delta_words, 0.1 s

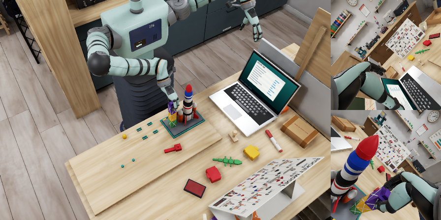R 16 1046 815, 1 100 -3, 51 -3 -86, 29, tips 12 16 105, 18 57 105, 4 57 106. L 367 814 1045, 0 100 0, -56 0 83, 81, tips 13 10 103, 18 -89 104, 3 -90 105. Base. Camera 1254, -2 80 60, 100 2 0

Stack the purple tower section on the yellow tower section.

R right 0 open 4t500498500i500502500m500502500 L right 0 tipaway 0 B500500500
